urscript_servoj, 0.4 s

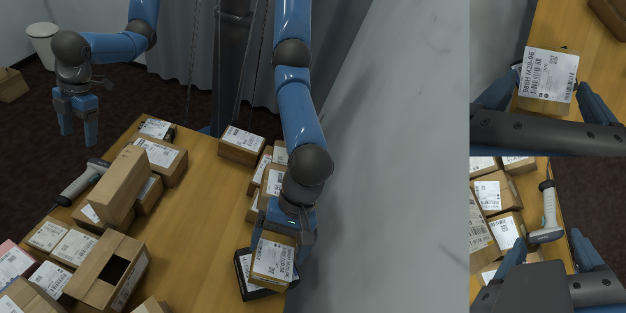R joints -7 30 86 -4 -96 10, 667 -156 184, 34 -3 -94, -7 -100 0, 72. L joints 19 52 41 5 -72 167, 755 425 165, 36 4 -93, 11 -99 0, 94. Torso joints 725. Camera 992 348 712, -63 -14 -77, -34 94 11
servoj([-0.1285, 0.5175, 1.4942, -0.0705, -1.6689, 0.1829]) # right
rq_move(61) # right
servoj([0.3261, 0.9085, 0.7132, 0.0843, -1.2617, 2.9123]) # left
rq_move(0) # left
set_torso([0.725])

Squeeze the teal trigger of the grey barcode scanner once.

servoj([-0.1284, 0.5179, 1.4932, -0.0705, -1.6684, 0.1829]) # right
servoj([0.3334, 0.8464, 1.0421, 0.0829, -1.5296, 2.9282]) # left
